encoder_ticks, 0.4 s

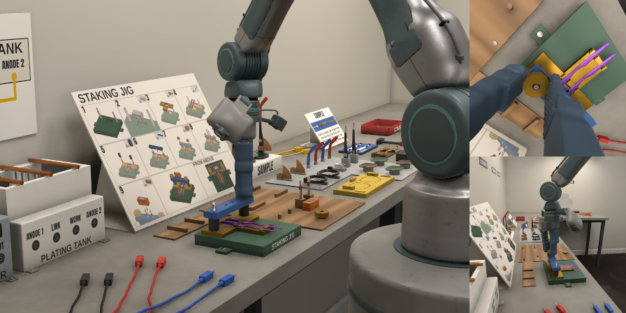R joints -3 30 111 4 43 -57, 516 36 76, -8 5 -100, -82 56 10, 27. Torso joints 139. Base. Camera -689 866 454, 81 -55 -21, -56 -83 -1
2017,2393,3310,2098,2540,1405,27,139,0,0,2048

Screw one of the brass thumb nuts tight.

2023,2383,3330,2146,2479,1990,16,139,0,0,2048
